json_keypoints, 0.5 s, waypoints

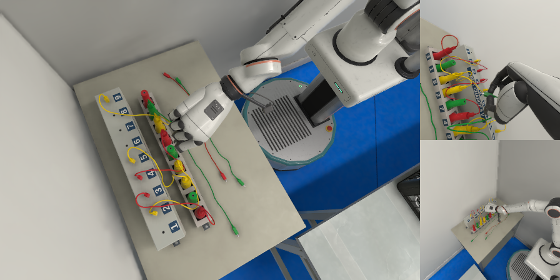R 780 51 242, 45 -31 -84, 80 55 23, 0, tips 23 53 153, 27 79 157, 9 65 89, -15 61 79, -31 60 72. Base. Camera 849 273 891, -20 -25 -95, -89 45 7
{"arm": {"points": [725.9, 88.3, 342.7, 772.3, 46.0, 240.0, 788.3, 57.0, 244.6], "thumb": [22.8, 53.4, 153.4], "index": [26.9, 79.3, 157.3], "middle": [9.0, 64.7, 88.6], "ring": [-14.8, 61.3, 78.9], "little": [-31.3, 60.1, 71.8]}, "base": [0.0, 0.0, 0.000]}

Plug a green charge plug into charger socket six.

{"arm": {"points": [831.5, 56.0, 298.1, 893.3, -12.4, 220.6, 908.0, 1.0, 223.3], "thumb": [25.8, 74.4, 142.4], "index": [30.7, 55.8, 141.9], "middle": [9.0, 63.7, 88.6], "ring": [-15.1, 61.6, 78.1], "little": [-30.8, 59.6, 71.6]}, "base": [0.0, -0.1, 0.000]}
